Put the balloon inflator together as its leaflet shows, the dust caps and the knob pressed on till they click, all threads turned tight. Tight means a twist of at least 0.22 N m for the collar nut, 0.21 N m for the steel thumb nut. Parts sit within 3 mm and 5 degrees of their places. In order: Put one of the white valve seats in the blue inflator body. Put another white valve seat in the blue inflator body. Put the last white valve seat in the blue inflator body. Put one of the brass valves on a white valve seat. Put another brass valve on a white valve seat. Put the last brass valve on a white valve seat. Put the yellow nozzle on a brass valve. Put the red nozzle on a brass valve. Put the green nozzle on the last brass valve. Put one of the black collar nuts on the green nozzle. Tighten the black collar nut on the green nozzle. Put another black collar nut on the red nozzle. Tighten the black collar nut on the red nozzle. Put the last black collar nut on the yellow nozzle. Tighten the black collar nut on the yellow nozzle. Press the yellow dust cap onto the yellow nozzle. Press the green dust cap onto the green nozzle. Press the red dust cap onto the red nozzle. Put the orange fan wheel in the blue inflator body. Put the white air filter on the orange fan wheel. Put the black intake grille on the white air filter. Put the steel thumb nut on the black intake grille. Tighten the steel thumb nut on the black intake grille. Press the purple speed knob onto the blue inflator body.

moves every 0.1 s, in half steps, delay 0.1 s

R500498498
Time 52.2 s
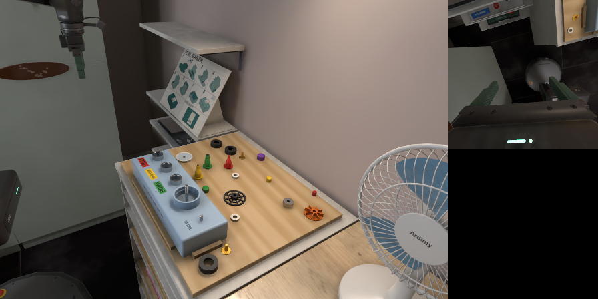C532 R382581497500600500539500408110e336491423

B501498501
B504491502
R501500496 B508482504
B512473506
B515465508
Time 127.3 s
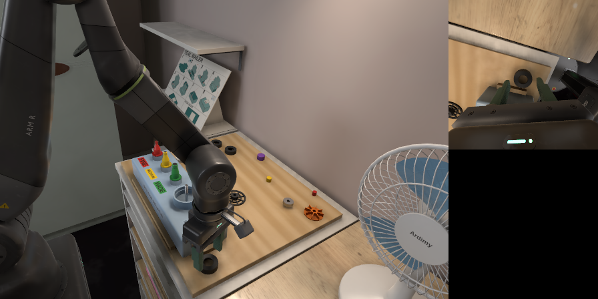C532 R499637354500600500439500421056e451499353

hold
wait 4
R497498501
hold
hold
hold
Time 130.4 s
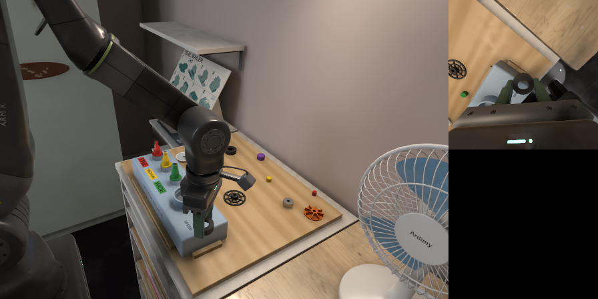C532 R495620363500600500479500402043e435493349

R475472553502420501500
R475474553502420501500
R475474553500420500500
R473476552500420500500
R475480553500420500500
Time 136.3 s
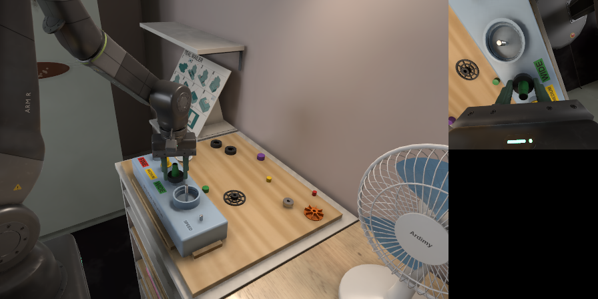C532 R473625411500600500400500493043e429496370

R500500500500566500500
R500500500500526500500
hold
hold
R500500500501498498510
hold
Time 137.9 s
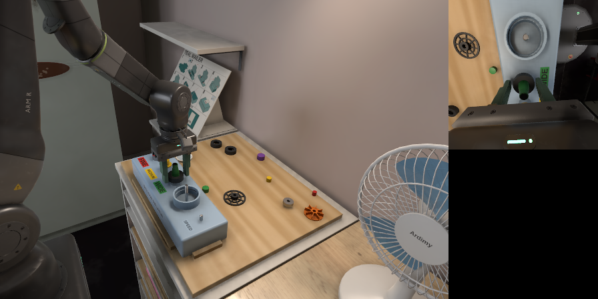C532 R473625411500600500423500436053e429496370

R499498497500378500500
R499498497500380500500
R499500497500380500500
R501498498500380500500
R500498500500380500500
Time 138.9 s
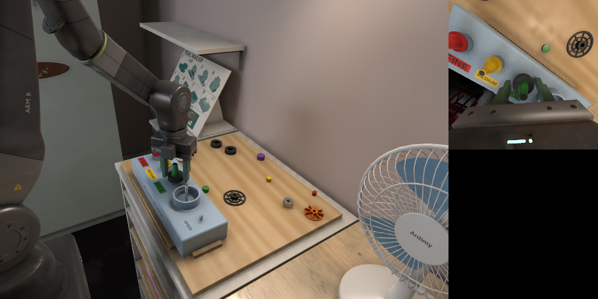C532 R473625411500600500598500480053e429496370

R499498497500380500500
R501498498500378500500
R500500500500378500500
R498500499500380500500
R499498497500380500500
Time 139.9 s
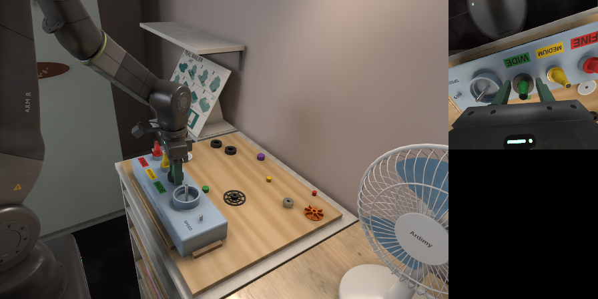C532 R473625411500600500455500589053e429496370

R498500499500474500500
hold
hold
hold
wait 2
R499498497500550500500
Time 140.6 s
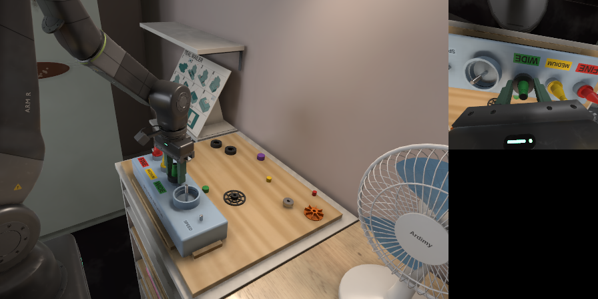C532 R473625411500600500429500570043e429496370

R499498497500600500500
R498498499502620501500
R498498499500620500500
R498498499500620500500
R498500499502622501500
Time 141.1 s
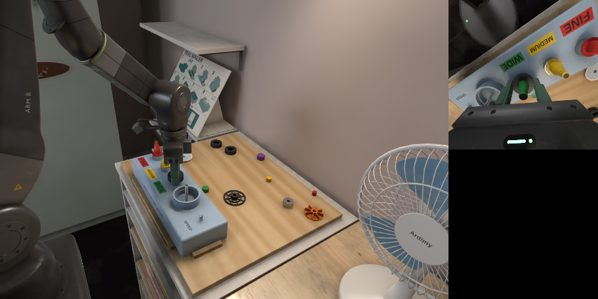C532 R473625411500600500501500600043e429496370

R498500499500622500500
R498500499500620500500
R498500499500620500500
R500500500500622500500
R500500500501622498500
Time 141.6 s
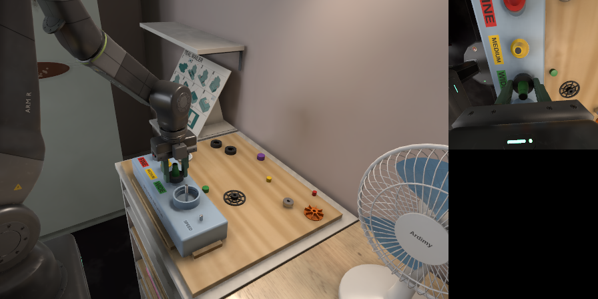C532 R473625411500600500591500542043e429496370

R500500500501620498500
R500500500500620500500
R500500500500622500500
R500500500501622498500
R500500500500620500500
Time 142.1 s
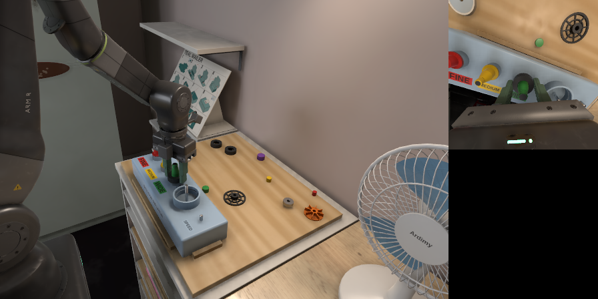C532 R473625411500600500577500437043e429496370

R500500500500620500500
R500500500500622500500
R500500500500622500500
R501500498500620500500
R499500497500620500500
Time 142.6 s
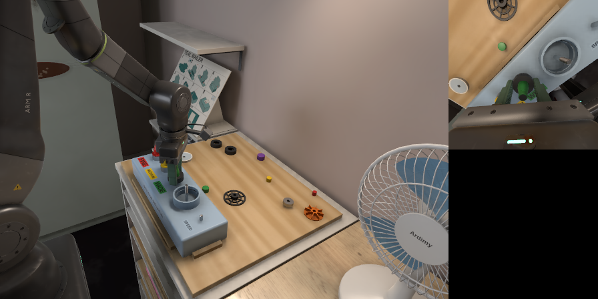C532 R473625411500600500476500403043e429496370

R499500497500622500500
R498500499500622500500
R498500499500620500500
R498500499500620500500
R501500498500612500510
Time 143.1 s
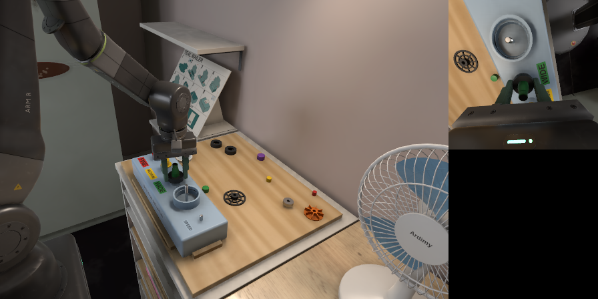C532 R473625411500600500402500479043e429496370

R501500498500572500500
hold
hold
R498500499500500500500
hold
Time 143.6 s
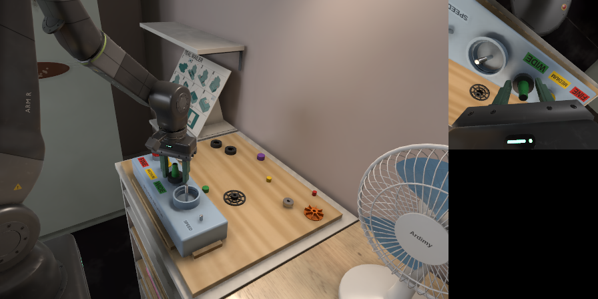C532 R473625411500600500405500532053e429496370

hold
hold
R501498498500450500500
R501498498500400500500
R499500497500382500500
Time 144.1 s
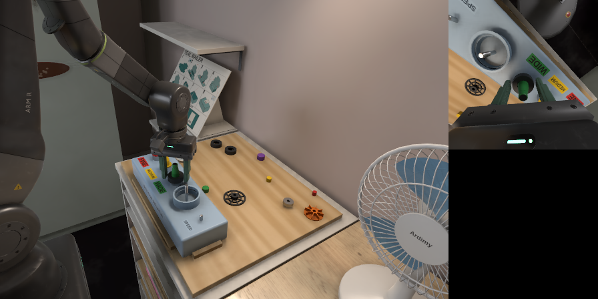C532 R473625411500600500400500508053e429496370

R499500497500380500500
R499498497500378500500
R500498500499380502500
R500500500499380502500
R501500498500380500500
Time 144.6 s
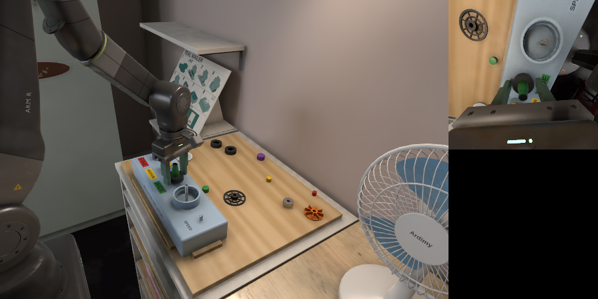C532 R473625411500600500449500414053e429496370

R499498497500378500500
R499498497500378500500
R498500499500380500500
R499500497500380500500
R499500497500380500500
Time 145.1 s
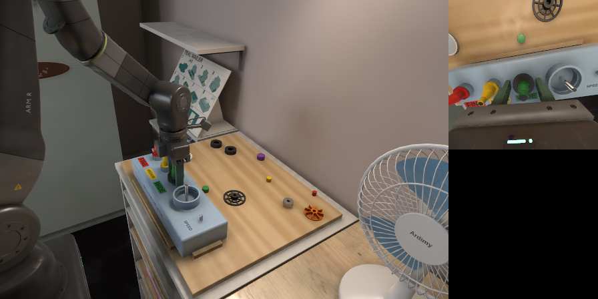C532 R473625411500600500555500417053e429496370

R501498498500380500500
R500498500500378500500
R500498500500378500500
R499500497500380500500
R499500497500380500500
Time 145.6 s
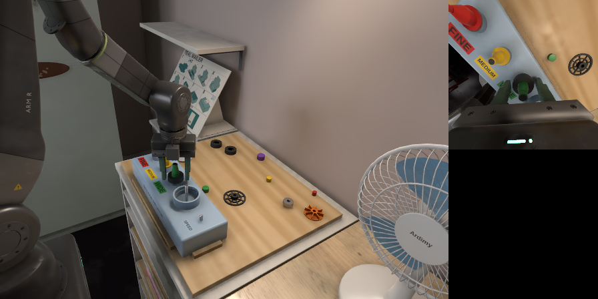C532 R473625411500600500599500514053e429496370

R499500497500380500500
R499498497500380500500
R499498497500378500500
R500498500500378500500
R500500500500380500500
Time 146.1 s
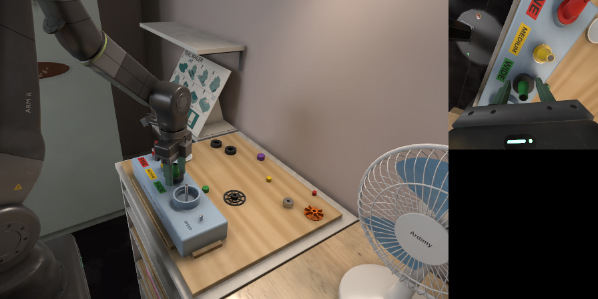C532 R473625411500600500531500595053e429496370

R499500497502380501500
R499500497502380501500
R501498498500388500479
R500498500500428500500
hold
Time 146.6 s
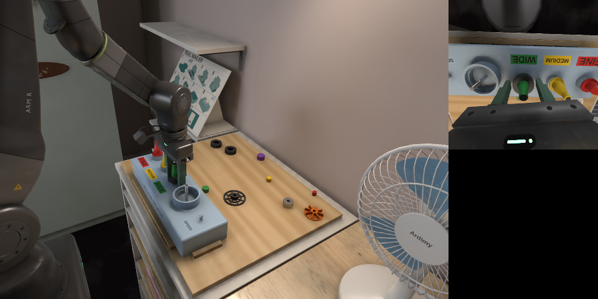C532 R473625411500600500433500574053e429496370

R499500497500496500500
hold
hold
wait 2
R499500497500550500500
R499500497500600500500
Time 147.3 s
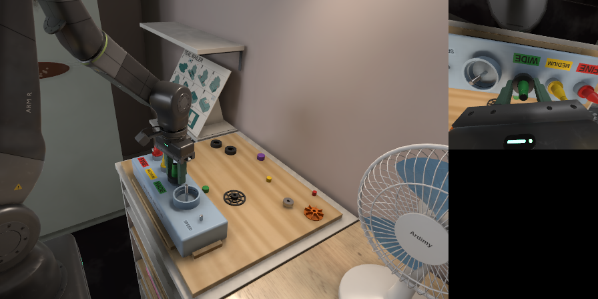C532 R473625411500600500429500570043e429496370

R499500497500620500500
R499500497500620500500
R498500499500620500500
R498500499500622500500
R498500499500622500500
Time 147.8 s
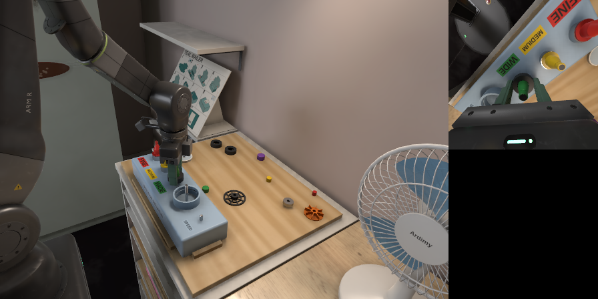C532 R473626411500600500524500597043e429496370

R498500499500622500500
R498500499500620500500
R498500499500620500500
R498500499500622500500
R500500500500622500500
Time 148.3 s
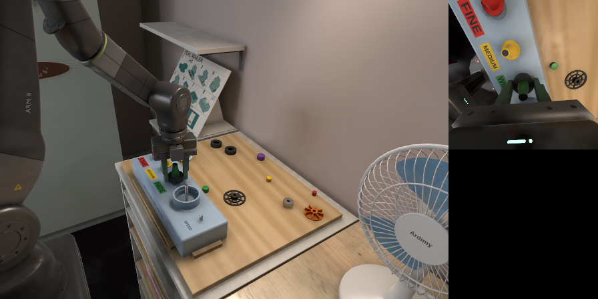C532 R473626411500600500598500521043e429496370

R500500500500620500500
R500500500500620500500
R500500500500622500500
R500500500500622500500
R500500500500620500500
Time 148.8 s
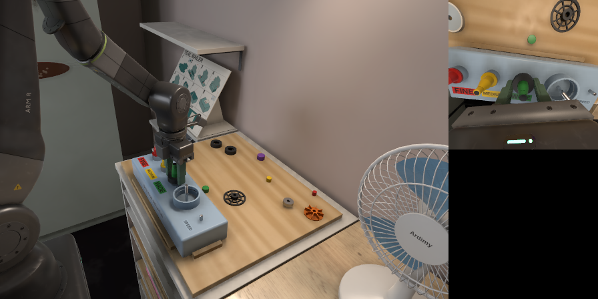C532 R473626411500600500561500421043e429496370

R500500500500620500500
R500500500500622500500
R501500498500622500500
R501500498500622500500
R501500498500622500500
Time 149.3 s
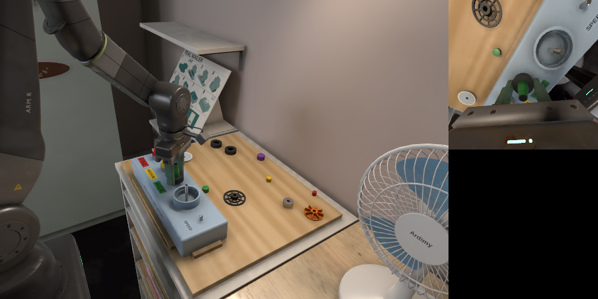C532 R473626411500600500455500411043e429497370

R501500498500620500500
R501500498500620500500
R499500497500622500500
R499500497500614500510
R499500497500570500509
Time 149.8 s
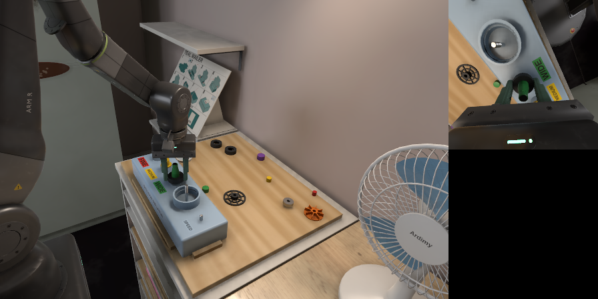C532 R473626411500600500400500502043e429497371

R499500497500526500500
hold
hold
hold
hold
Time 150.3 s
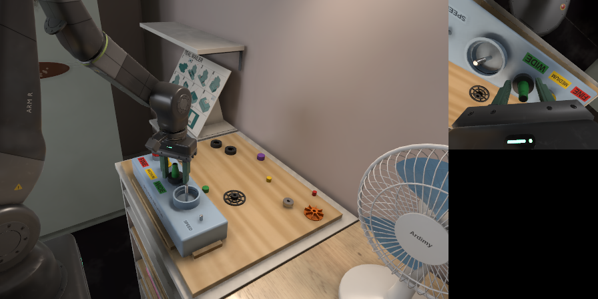C532 R473626411500600500406500533052e429497371

hold
R501500498500452500500
R501500498500404500500
R498498499500384500500
R498498499502382501500
R499500497502382501500
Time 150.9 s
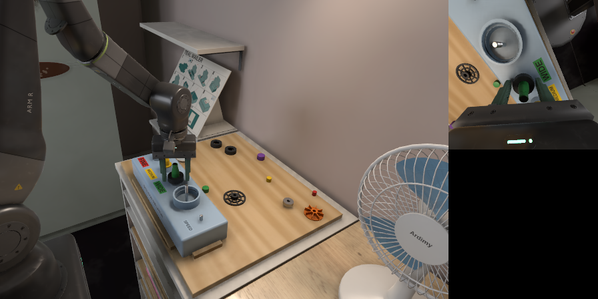C532 R473626411500600500402500478052e429497371

R501500498500384500500
R501498498500384500500
R498498499500384500500
R499498497500384500500
R499500497500382500500
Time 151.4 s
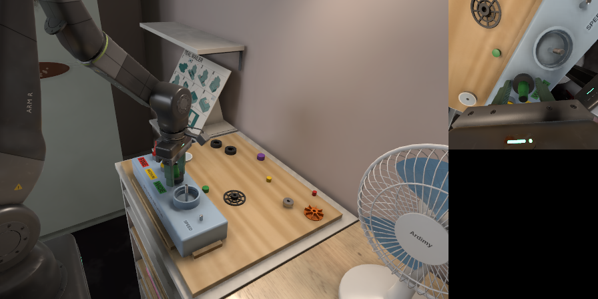C532 R473626411500600500474500403052e429497371

R501500498500382500500
R500500500500384500500
R498498499500384500500
R499498497500382500500
R499498497500382500500
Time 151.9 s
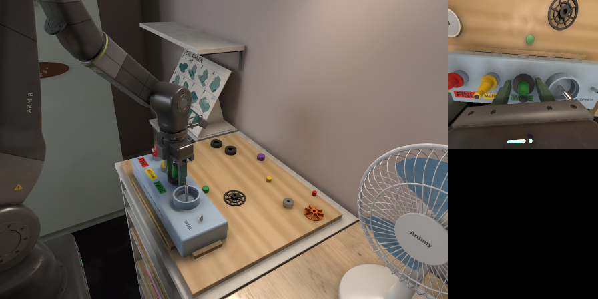C532 R473626411500600500573500432052e429497371

R501500498500384500500
R498500499500384500500
R499500497500384500500
R499498497500382500500
R501498498500382500500
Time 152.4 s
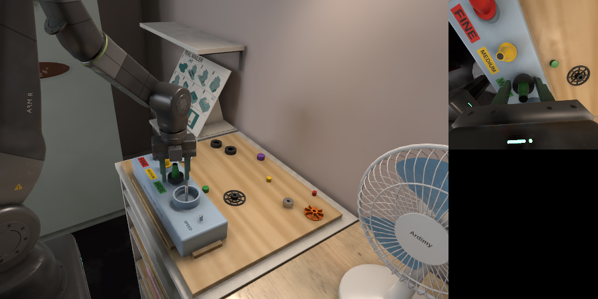C532 R473626411500600500594500533052e429497371

R500498500500384500500
R498500499500384500500
R499500497502382501500
R499500497502390501460
R501498498500432500460
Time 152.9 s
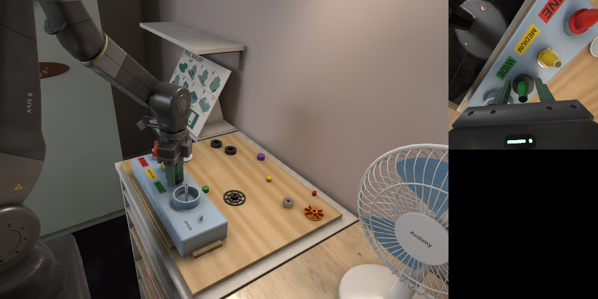C532 R473626411500600500514500599052e429497371

R501498498500476500460
R498498499500496500460
R498500499501500498490
R498500499501500498490
R498500499500500500490
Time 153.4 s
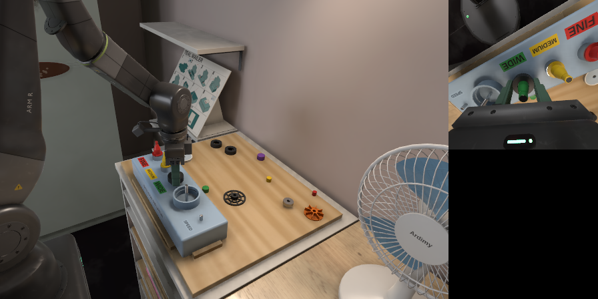C532 R473626411500600500484500599043e429497371

hold
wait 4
R498500499500546500500
R498500499500592500500
R498500499500610500500
R498500499500610500500
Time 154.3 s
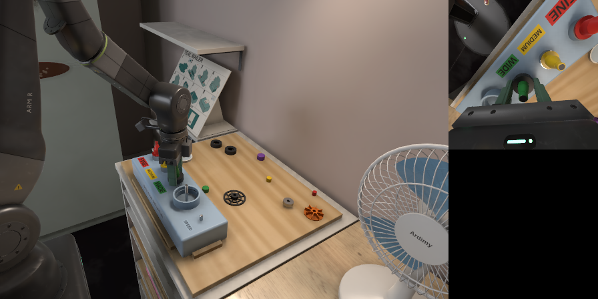C532 R473626411500600500526500597043e429497371

R498500499500610500500
R498500499500610500500
R498500499500610500500
R498500499502610501500
R498500499502610501500
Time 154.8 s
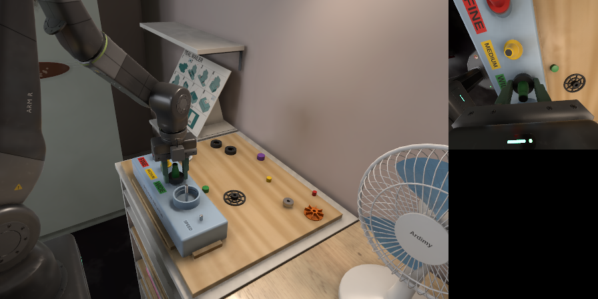C532 R473626411500600500596500528043e429497371

R498500499500610500500
R500500500500610500500
R500500500500610500500
R500500500500610500500
R500500500500606500500
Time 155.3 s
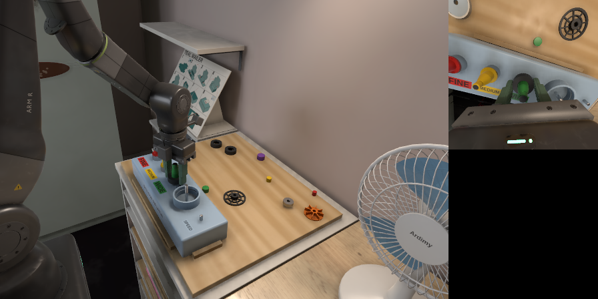C532 R473626411500600500574500433043e429497371

R500500500500590500500
R500500500500574500500
R500500500500566500500
R500500500500564500500
R501500498500566500500
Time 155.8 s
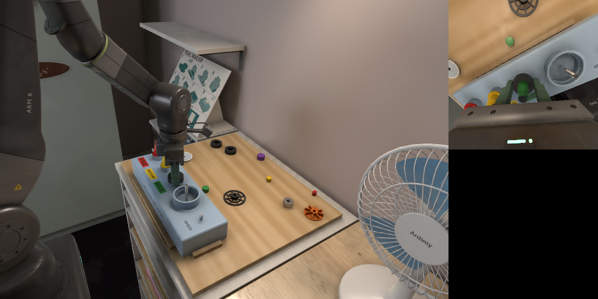C532 R473626411500600500510500400043e429497371

R500500500500568500500
R498500499500570500490
R498500499500564500490
R498500499500540500490
R501500498500518500500
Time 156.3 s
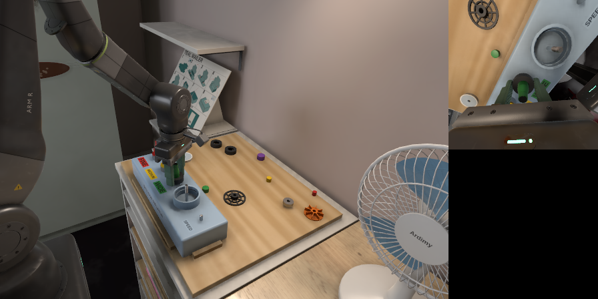C532 R473626411500600500457500410044e429497371

hold
R501500498500506500500
hold
hold
hold
R501500498500504500511
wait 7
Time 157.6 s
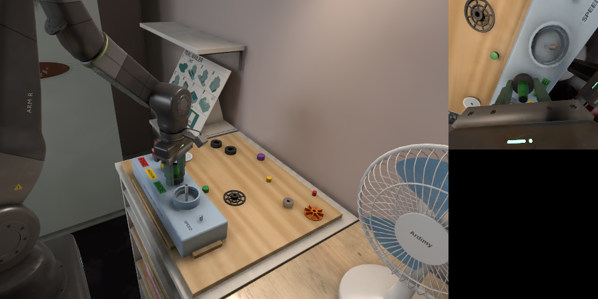C532 R473626411500600500454500411043e429497371

hold
R498498499
hold
hold
hold
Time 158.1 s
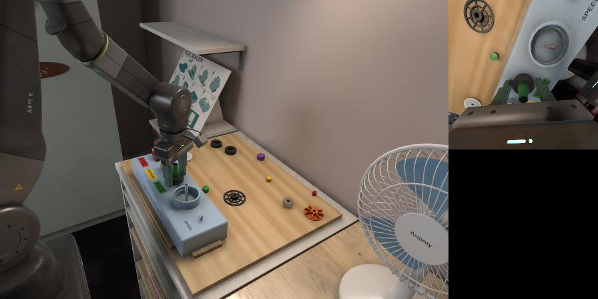C532 R473626411500600500453500412054e429497371

R499480497
R501460498500500500503
R503438503501496498500
R506428508501490498500
R511438518500480500500
R518460527499468502500
